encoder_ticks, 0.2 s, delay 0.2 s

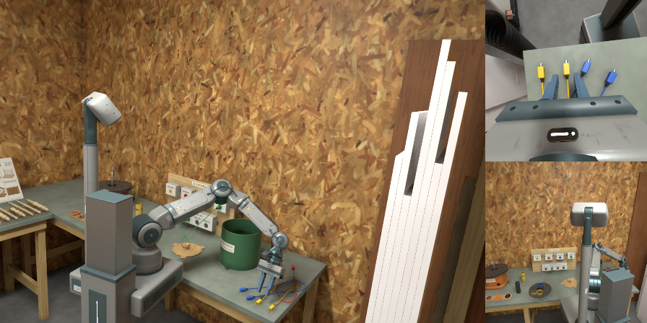R joints 29 67 -56 87 29 66 107, 223 -488 47, -48 12 -87, 23 97 0, 29. Torso joints 480. Base. Camera -1053 -821 892, 91 34 -22, 37 -93 8
2377,2810,1411,3040,2375,2795,3266,29,480,0,0,2048

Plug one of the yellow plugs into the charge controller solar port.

2387,2829,1425,3072,2391,2744,3257,29,480,0,0,2048
